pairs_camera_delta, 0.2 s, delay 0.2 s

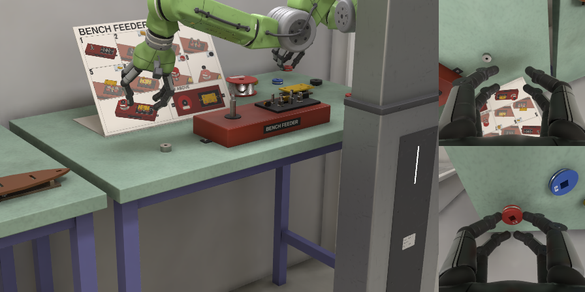R 227 -287 2390, -20 80 57, -81 19 -56, 32, tips 18 -23 147, 18 25 147, -18 10 143, -18 -10 143. L -175 -110 1596, -27 76 58, -96 -15 -26, 44, tips 18 30 147, 18 -30 147, -18 -30 147, -18 30 146. Base. Camera 569, 0 -94 -33

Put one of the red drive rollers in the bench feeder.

R: position x=-44 y=+4 z=-77 rotation rx=-1.5 ry=-11.7 rz=-6.0 grip=-14 thumb thumb_x=+0 thumb_y=+4 thumb_z=-1 index index_x=+0 index_y=-6 index_z=-1 middle middle_x=+0 middle_y=+9 middle_z=+3 ring ring_x=+0 ring_y=-8 ring_z=+2 | L: position x=+0 y=+0 z=+0 grip=+1 thumb thumb_x=+0 thumb_y=+0 thumb_z=+0 index index_x=+0 index_y=+0 index_z=+0 middle middle_x=+0 middle_y=+0 middle_z=+0 ring ring_x=+0 ring_y=+0 ring_z=+0 | base forward=+0 left=+0 turn_left=+0.0
